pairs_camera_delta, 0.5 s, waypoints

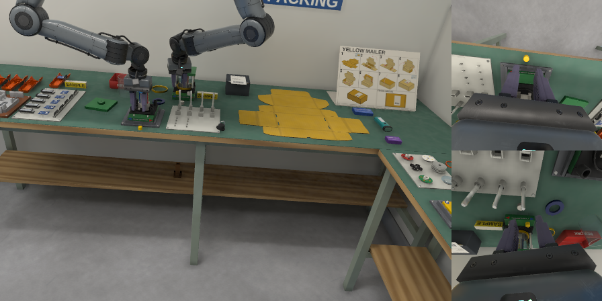R -208 -299 1598, -13 62 77, -96 11 -25, 36. L -337 -169 1403, -9 85 52, -99 -11 0, 30. Base. Camera 1501, 9 -85 -51

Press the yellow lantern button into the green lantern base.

R: position x=+7 y=+26 z=+61 rotation rx=-21.6 ry=+12.0 rz=+6.8 | L: position x=-4 y=+38 z=+14 rotation rx=+0.3 ry=-2.9 rz=-1.9
